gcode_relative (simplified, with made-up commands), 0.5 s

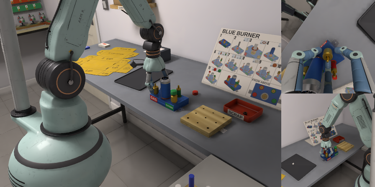R 381 -46 919, -1 0 -100, 100 10 -1, 40, tips 0 -28 147, 24 14 147, -25 14 147. Base. Camera -367 -664 1404, 64 61 -46, 65 -75 -9

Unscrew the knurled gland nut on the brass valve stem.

G91 G1 X-0.7 Y-0.8 Z-0.7 A0.0 B0.0 C0.0 S29.3
M100 (thumb) 0.0 5.1 -0.6
M100 (index) -5.1 -3.0 0.7
M100 (middle) 5.3 -3.2 -0.1
